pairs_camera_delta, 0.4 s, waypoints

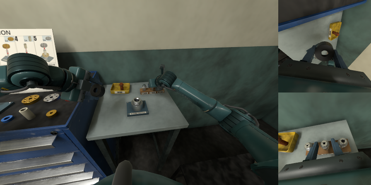R 93 -53 630, -18 4 98, 97 -12 19, 42. L -184 -8 405, 31 19 93, 17 -97 14, 56. Base. Head -7 37. Camera 395, 0 -80 -60

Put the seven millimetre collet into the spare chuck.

R: position x=+0 y=+2 z=+2 grip=-40 | L: position x=+0 y=+0 z=-1 rotation rx=+0.1 ry=+0.0 rz=+0.0 grip=-10 | base forward=+0 left=+0 turn_left=+0.0
